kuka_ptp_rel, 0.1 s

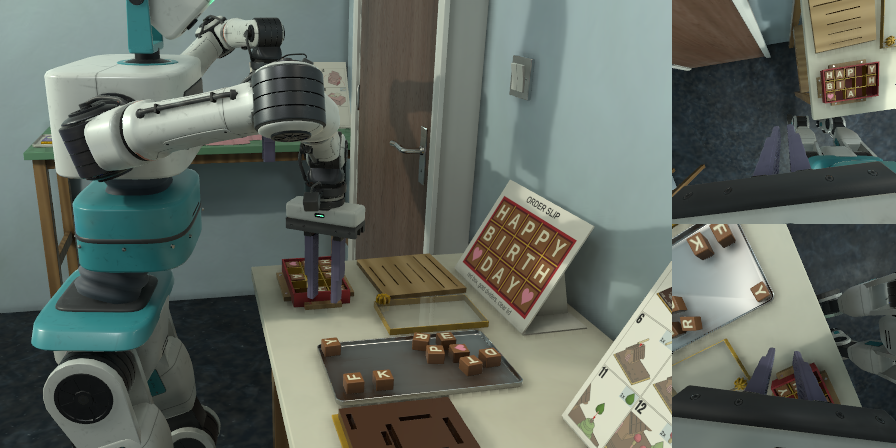R joints 109 29 -119 117 -83 65 18, 373 -104 55, 0 1 -100, -90 43 0, 33. L joints 146 70 -118 141 -59 93 76, 260 260 218, 0 0 -100, 16 -99 0, 14. Torso joints 380. Base. Camera 335 -1200 562, 5 94 -33, 100 -5 2

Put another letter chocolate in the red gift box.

R: PTP_REL {A1 0.87, A2 3.69, A3 -1.37, A4 0.92, A5 -0.34, A6 0.46, A7 6.87}
